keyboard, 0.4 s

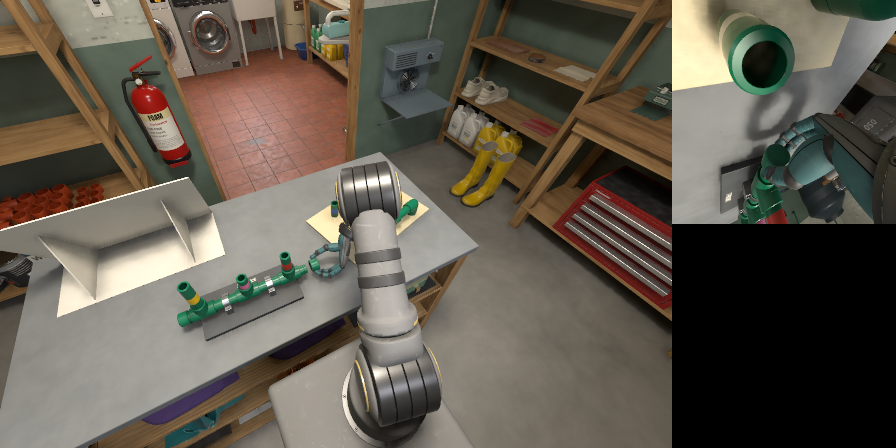R -52 650 420, -93 32 -18, 35 65 -68, 27, tips 14 18 104, 20 58 105, 5 58 105. Base. Camera 1512, 0 75 66, 100 0 0

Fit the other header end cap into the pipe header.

> a15 f1 s8 x15
